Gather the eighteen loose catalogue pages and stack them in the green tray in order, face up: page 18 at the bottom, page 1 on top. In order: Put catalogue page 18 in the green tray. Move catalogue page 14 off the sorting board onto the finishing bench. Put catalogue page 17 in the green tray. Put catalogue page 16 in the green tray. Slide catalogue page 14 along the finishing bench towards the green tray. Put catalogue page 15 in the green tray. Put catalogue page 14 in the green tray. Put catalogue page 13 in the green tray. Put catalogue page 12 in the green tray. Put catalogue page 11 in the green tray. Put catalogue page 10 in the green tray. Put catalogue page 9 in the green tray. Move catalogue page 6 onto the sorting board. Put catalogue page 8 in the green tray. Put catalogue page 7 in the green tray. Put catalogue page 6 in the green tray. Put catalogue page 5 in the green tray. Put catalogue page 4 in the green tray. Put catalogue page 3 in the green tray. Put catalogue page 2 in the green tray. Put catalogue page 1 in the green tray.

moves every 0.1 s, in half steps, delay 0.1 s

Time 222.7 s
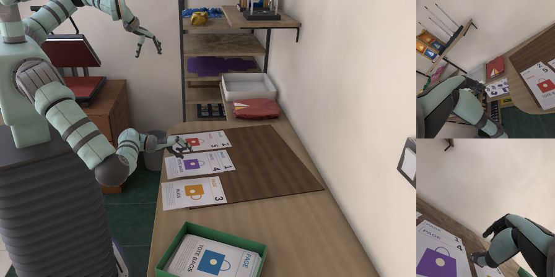C530 R477665513571570508571431484023t512515604i513563605m505537562e432634440 L436593585500600500416500445081t513510603i518411604m503410605e360542621

R506514626501478502500e519512595
R506516625501480502500e513508595
R504518614501482502500e507504590
R504518600503482501500e501500580
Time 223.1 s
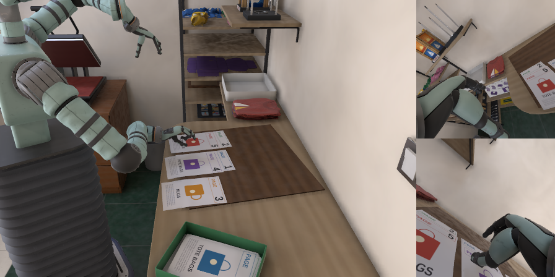C530 R478669544569571518572431496023t512515604i513563605m505537562e435638467 L436593585500600500416500445081t513510603i518411604m503410605e360542621

R501518578503486501500e497498562
R501516552501490502500
R500518525
R498520507
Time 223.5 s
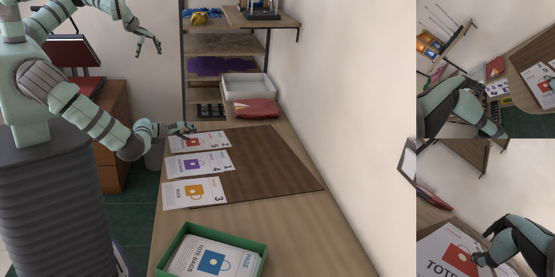C530 R479673559566571524573431502023t512515604i513563605m505537562e435638476 L436593585500600500416500445081t513510603i518411604m503410605e359542621

R497514499
R493504498
R477500493
R458498489
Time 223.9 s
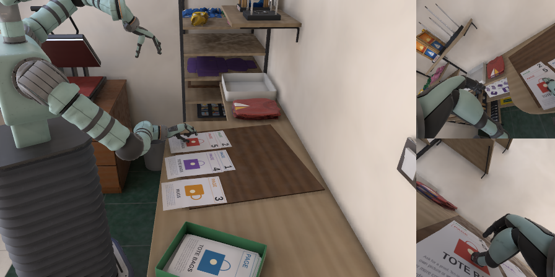C530 R479676560566571525573431502022t513516604i513563605m505537562e433638477 L436593585500600500416500445081t513510603i518411604m503410605e359542621

R441498486
R434494484
R452482489e492508490
R471470495501502497500
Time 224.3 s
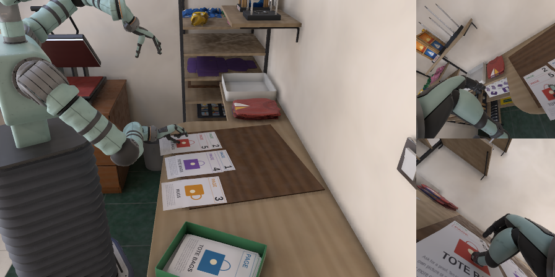C530 R467676557566571525573432502022t513516604i513563605m505537562e430642474 L436593585500600500416500445081t513510603i518411604m503410605e359542621

R456478494503508491500
R427492490503518484500
R413498491504522480500
R413502491506520479500
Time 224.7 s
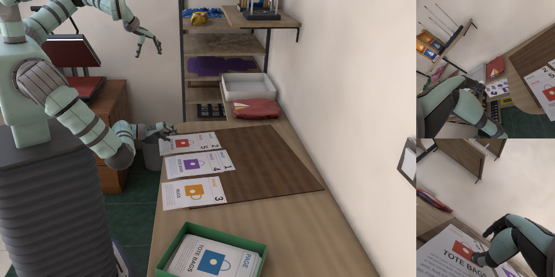C530 R454672555573565520567426494022t512515604i513564605m505537562e418649476 L436593585500600500416500445081t513510603i518411604m503410605e359542621

R427522489504512488500
R448542488
R481552494e488502515
R511552501e509492522
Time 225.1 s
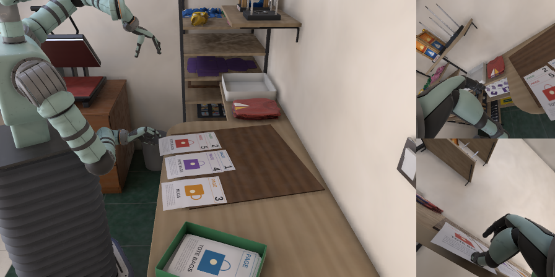C530 R441677553579559516561421488022t512515604i513563605m505537562e407654478 L435593585500600500416500445081t513510603i518411604m503410605e360542621

R536530507e524488522
R547506510e533484518
R532496506
R511496501
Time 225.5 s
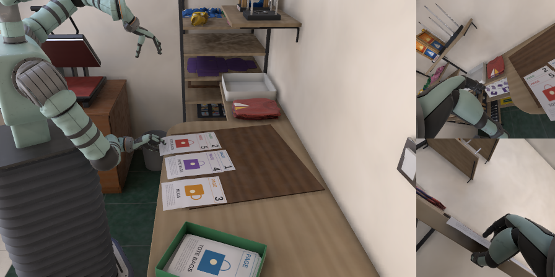C530 R447685554579559516560421488022t512515604i513563605m505537562e412651482 L436593585500600500416500445081t513510603i518411604m503410605e360542621

hold
hold
hold
hold
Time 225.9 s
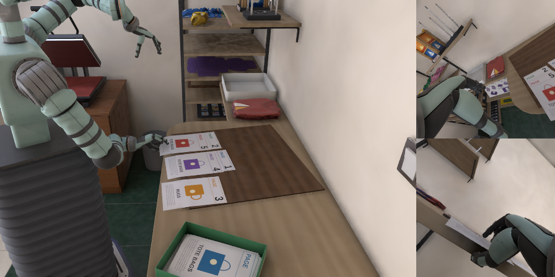C530 R449685555579559516561422488022t512515604i513564605m505537562e413651482 L436593585500600500416500445081t513510603i518411604m503410605e359542621

R499498498
hold
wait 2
R504492499500502500500t500505500i500495500
R506488500500504500500
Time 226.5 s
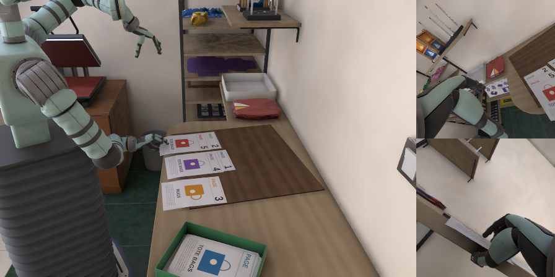C530 R449685555579559516561422488022t512515604i513563605m505537562e413651482 L436593585500600500416500445081t513510603i518411604m503410605e360542621

R503480501t500505500i500495500
R498472501t500504500i500495500
R497472497t500504500i500495500
R497472497499500498500i500495500
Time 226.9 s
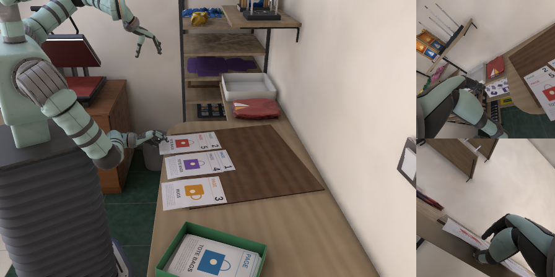C530 R450680555579559515561422487013t513521604i513557605m505537562e413651482 L436593585500600500416500445081t513510603i518411604m503410605e360542621

R497476499t500504500i500495500
R497482499t500504500i500495500
R496484499t500504500i500495500
R496486499t500504500i501495500
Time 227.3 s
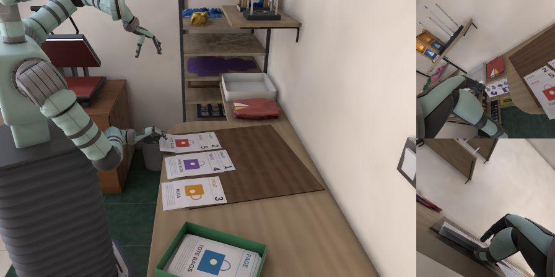C530 R449676555580559514560421487006t513525604i513551606m505537562e413651480 L436593585500600500416500445081t513510603i518411604m503410605e360542621

R497490499t500504500i501494500
R497490497t500504500i501494500
R497488497t500504500i501494499
R499484498t500504500i501494498
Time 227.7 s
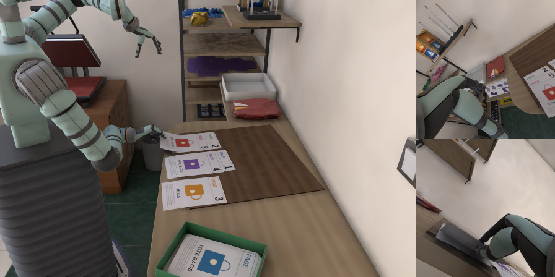C530 R449674555580559514560421487000t513530604i514545606m505537562e413651479 L436593585500600500416500445081t513510603i518411604m503410605e360542621

R506468500501500496500t500504500i501495498e513496500
R513448502501500491500t500505500i500496499e517494501
R525428504503500489500t500506499i500497499e521490499
R535412505503500484500t500507499e530484501
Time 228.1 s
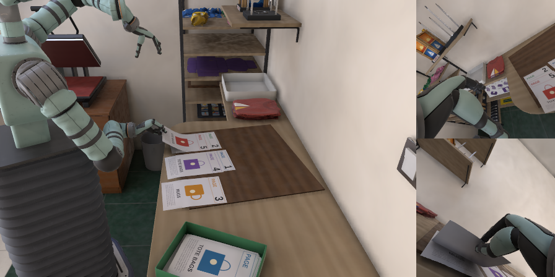C530 R451666555582556515557419487000t513531605i514543605m505537562e414651479 L436593585500600500416500445081t513510603i518411604m503410605e360542621

R547408508503500482500t500508499i500498499e542478505
R558414508503500484500t501509497i501495498m500500499e549470509
R566420508504500488500t501510497i501494498m500500498e555464507
R572424501503500491500m500500497e558458502
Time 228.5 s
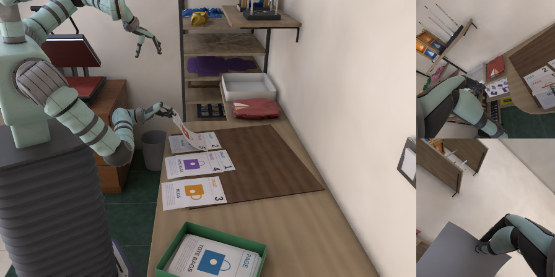C530 R463646557588546516548414485000t512531606i514542605m505537562e423646479 L436593585500600500416500445081t513510603i518411604m503410605e360542621

R580430486501500491500e561454486
R579436465500500494500m500500498e561454467
R558442428501502497500e546466434
R535450396499506498500e526476407
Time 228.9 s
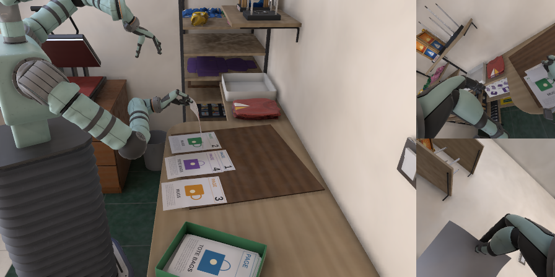C530 R481632552590541516544411484000t512531606i514542605m505537559e436636476 L436593585500600500416500445081t513510603i518411604m503410605e359542621

R524458380499508498500e515478398
R522466375499512498500e506476397
R522474375500514500500e500470397
R522478375500514500500e494462399
